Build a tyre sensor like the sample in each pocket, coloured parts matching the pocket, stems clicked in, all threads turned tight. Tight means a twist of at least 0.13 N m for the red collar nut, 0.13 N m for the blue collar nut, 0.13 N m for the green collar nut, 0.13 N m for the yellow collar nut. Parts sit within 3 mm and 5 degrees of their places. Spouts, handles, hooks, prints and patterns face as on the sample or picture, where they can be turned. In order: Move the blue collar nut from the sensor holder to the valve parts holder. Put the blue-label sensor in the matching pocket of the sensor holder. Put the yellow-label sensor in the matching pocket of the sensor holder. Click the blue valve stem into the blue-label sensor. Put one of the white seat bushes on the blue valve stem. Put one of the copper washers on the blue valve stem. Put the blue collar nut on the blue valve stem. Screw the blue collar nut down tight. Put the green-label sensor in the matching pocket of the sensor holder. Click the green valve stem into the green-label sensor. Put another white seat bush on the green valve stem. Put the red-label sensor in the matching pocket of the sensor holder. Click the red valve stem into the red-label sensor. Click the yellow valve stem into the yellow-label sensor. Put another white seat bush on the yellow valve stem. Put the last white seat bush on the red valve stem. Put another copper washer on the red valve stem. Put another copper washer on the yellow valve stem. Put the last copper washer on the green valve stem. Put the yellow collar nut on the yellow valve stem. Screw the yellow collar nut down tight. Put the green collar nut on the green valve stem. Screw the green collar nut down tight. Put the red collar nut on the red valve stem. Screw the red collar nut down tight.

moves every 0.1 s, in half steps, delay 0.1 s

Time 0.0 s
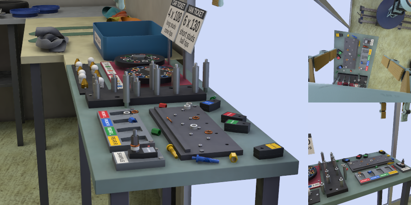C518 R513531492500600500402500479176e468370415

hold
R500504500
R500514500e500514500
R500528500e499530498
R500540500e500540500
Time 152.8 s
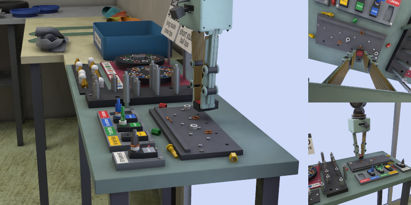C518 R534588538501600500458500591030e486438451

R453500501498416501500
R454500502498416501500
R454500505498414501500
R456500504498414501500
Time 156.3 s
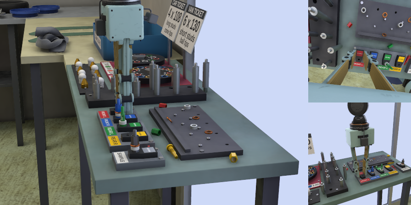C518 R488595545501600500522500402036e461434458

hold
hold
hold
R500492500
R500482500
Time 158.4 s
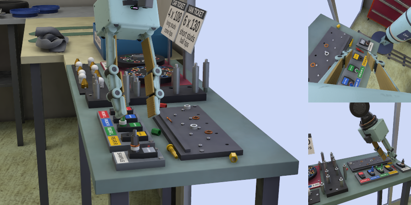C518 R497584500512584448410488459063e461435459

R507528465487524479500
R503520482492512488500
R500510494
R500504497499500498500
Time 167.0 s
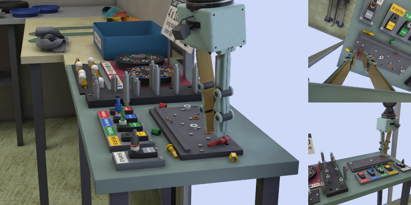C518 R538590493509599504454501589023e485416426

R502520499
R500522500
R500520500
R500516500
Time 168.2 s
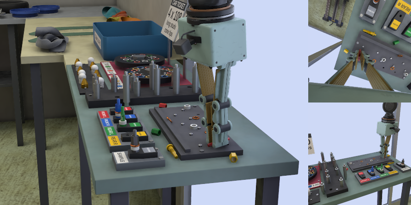C518 R538596493509599505454500589008e487420429

hold
hold
hold
R498492501499498498500
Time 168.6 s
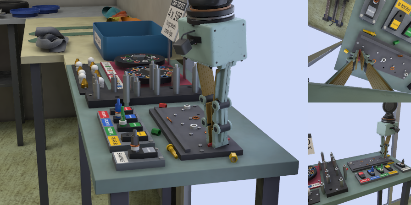C518 R538596493509599505454500589007e487420429

R494482502500492497500
R485468510502480493500
R476456518502468490500
R464450529503452485500
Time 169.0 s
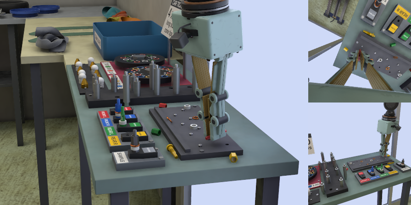C518 R535589496513599508441501581007e482415426

R456452535501440480500
R451460538499434480500
R450472540497432481500
R450486543491430484500
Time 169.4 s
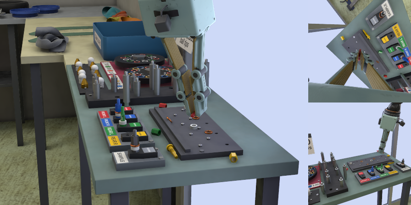C518 R524581504522596515411514543007e470409424

R451494545486432483500
R451500545479434481500
R448500547473436478500
R447500549466440476500
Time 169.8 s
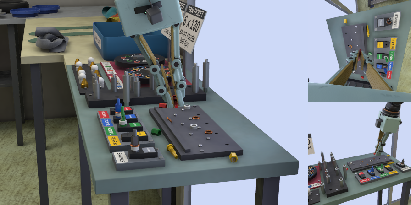C518 R515580512527595514404528496007e463410428

R448500550459444474500
R448502550451450471500
R447502549446456465500
R448504547445462461500
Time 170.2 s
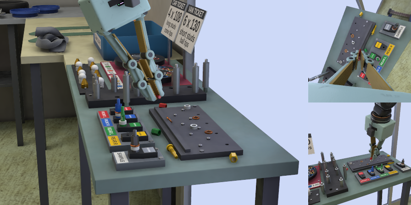C518 R502580524545589494426534442007e447421448

R450504546446468456500
R454504542449474457500
R458506537452482457500
R462510533456486459500
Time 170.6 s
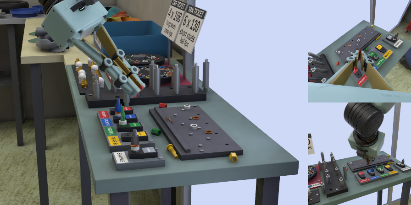C518 R491580534571566475449524418007e429442470

R465512530459488459500
R470516526462492459500
R471520525465496459500
R473522524465496459500
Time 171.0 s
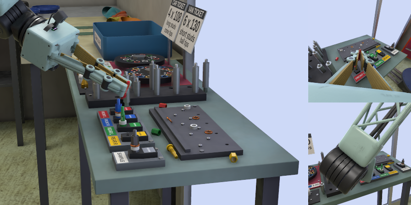C518 R484583540586536465459511410007e416469487

R474524522467496459500
R476528521472498461500
R482528516478500469500
R491522508487500479500
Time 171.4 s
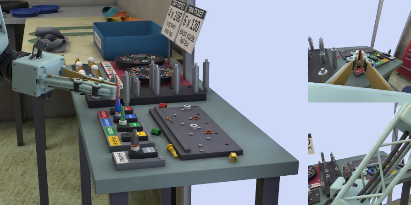C518 R478588545592506461461501408007e409497498

R498512501494500490500
R500506500
hold
hold
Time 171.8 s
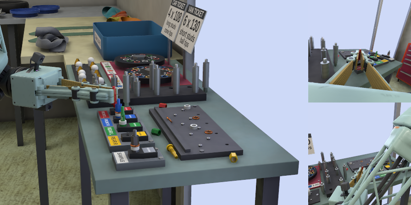C518 R478590546592500461461500408007e409503499

R502500499
hold
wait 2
R500502500
R503508500499498498500
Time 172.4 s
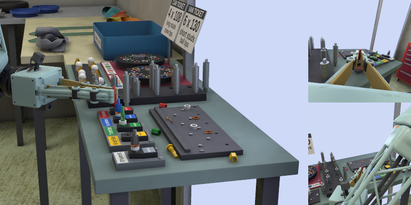C518 R478590546592500461461500408007e409502499

R503510500
R500510500
R500510500
R500512500
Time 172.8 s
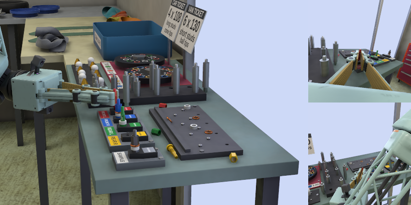C518 R478591546592499461461500408007e409504500

R500512500
R500510500
R500512500
R500510500501500502500
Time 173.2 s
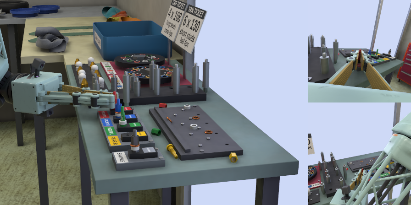C518 R478593546592499461461500408007e409506500

R500500500500500500500
hold
hold
hold
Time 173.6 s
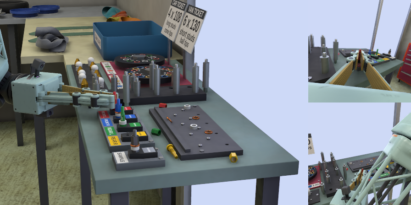C518 R478593546592499461461500408007e409506500

hold
hold
R500502500501500502512
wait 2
R500500500
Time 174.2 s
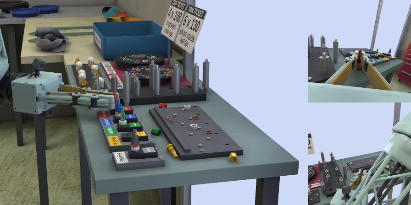C518 R478593546592500461461500408019e409506500

hold
R500492500
R500480500
R500464500
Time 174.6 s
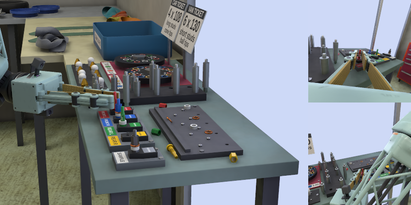C518 R478591546592499461461500408020e409504500

R502452499500502503500
R506442492494504511500
R510438484489508520500
R518438471483512538500
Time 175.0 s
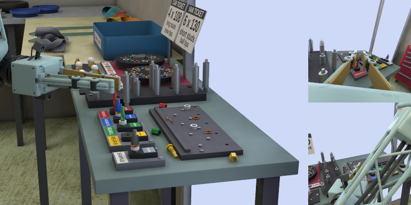C518 R479579544591505459459493409020e411491496

R527444461476516555500
R535452451477516568500
R536468447480516575540
R540480439486512578540
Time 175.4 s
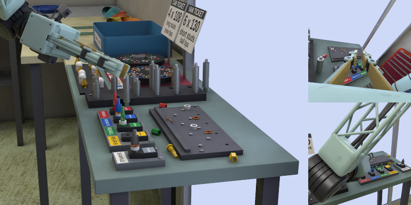C518 R485570535580532449461462416020e419471489

R544498438491510582540
R544510435501506581538
R546522434511504577500
R545528429522500571500
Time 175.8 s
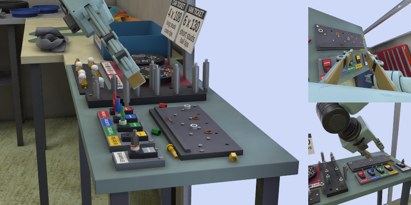C518 R496571519543571444490442419064e445444470

R545538432529498564500
R540540431534496555500
R539544432539494545500
R539544429544494536500
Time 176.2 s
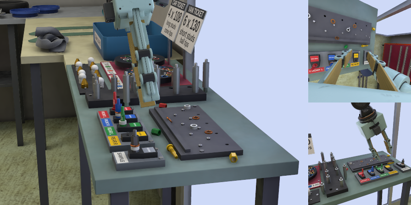C518 R504579506515591461513459409066e460430454

R538544430548494528500
R531542438543494516500
R523536451533496508500
R514528467521498503500
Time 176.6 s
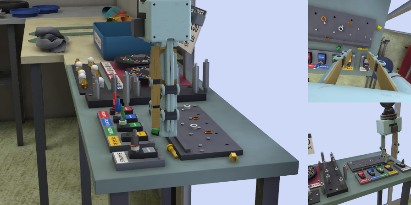C518 R511590491499600495522495403066e475415429

R510518481511500501500
R502510493504500499500
R502504499
hold
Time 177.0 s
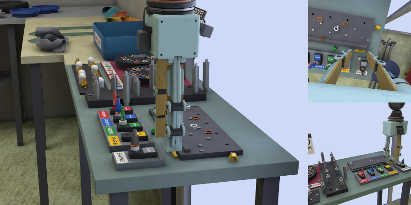C518 R513592488499600501523501403066e477413427

hold
hold
hold
R500504500
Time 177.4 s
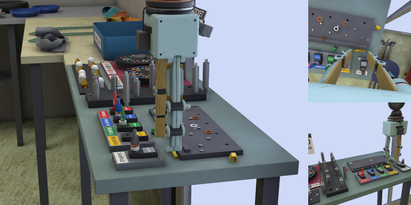C518 R513593488499600500523501403066e476414427

R500508500500502500500
R500514503
R500518503499502498500
R500520500
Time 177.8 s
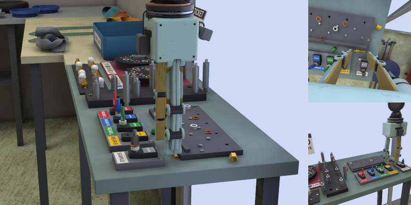C518 R513595488500600500521500402066e477415429

R500518500
R500512500
R500510500
hold
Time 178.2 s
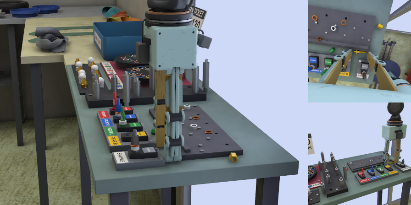C518 R513598488500600500521500402066e478417431

hold
hold
R500500500500500500480
hold
hold
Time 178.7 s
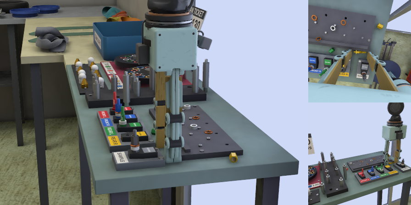C518 R513599488500600500521500402066e478417431

hold
hold
hold
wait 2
R500494500
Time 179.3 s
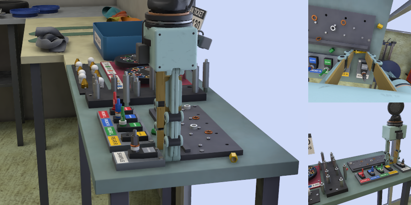C518 R513599488500600500521500402051e478417431

R500484500
R504472502500502500500
R513466502500508500500
R532466507498520501500
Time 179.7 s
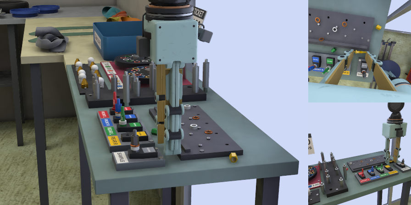C518 R513594489500600500520500402051e477415429

R553474515500534500500
R572494519500546500500
R583510523500554500500
R579520521502550499500
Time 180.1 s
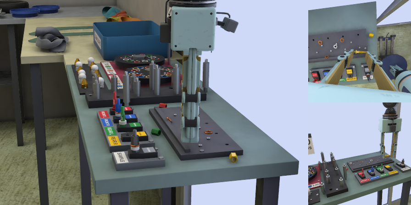C518 R529591493499600499485499401051e485418428

R564524516500540497500
R540518510502526496500
R521514506502512496500
R507506502502504496500
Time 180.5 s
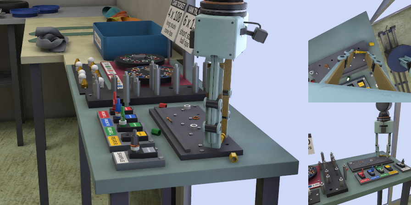C518 R539595495499600500464499407051e492424431

R501506502
hold
R499504498
hold
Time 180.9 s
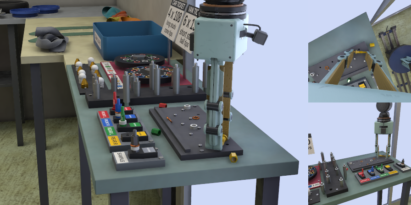C518 R539596495500600500464500407051e491424431

hold
hold
R498502501500500500511
hold
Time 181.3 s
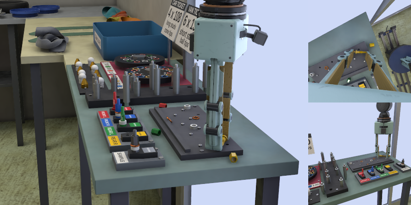C518 R539596495500600500464500407051e492424431

hold
hold
R500500500
hold
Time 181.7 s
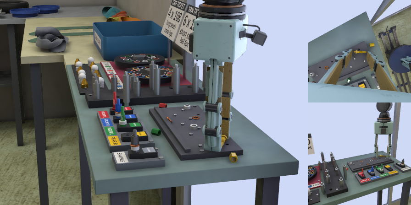C518 R538596495500600500464500407062e491424431

R500496500500502500500
R502490499500506500500
R502478499500516500500
R502470499503534500500
R502466499504554499460
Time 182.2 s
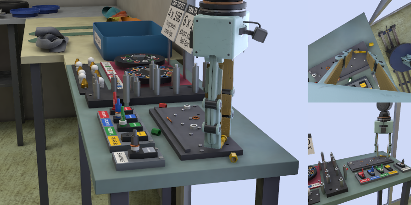C518 R539593495500600500455500411062e490421429

R503470495504570499500
R503478495504578502500
R505488496505580503500
R503494497507580502500
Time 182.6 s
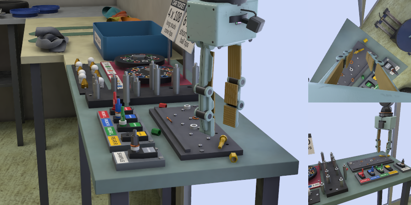C518 R539587494501600504415503447045e488417425

R503502495507582502500
R503506495507584505500
R505510496507572505500
R503510497505556503500
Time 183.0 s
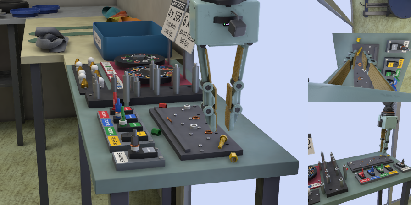C518 R540587493503600508400502508022e489416423

R500510497503536503500
R499510498501516502500
R500506500500506500500
hold
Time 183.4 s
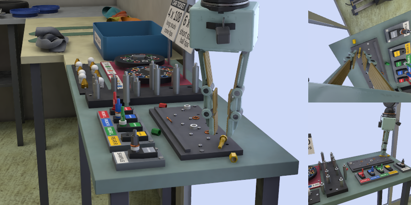C518 R540589493503599510405500531022e489417423

hold
hold
hold
R500504500500498500500
R500508500
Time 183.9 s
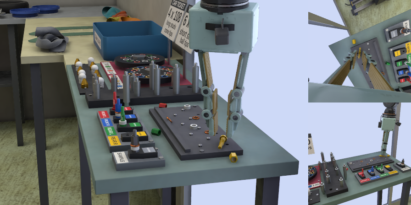C518 R540590493503600509405500531022e489417423

R500514500
R500518500500498500500
R501520502
R501518502
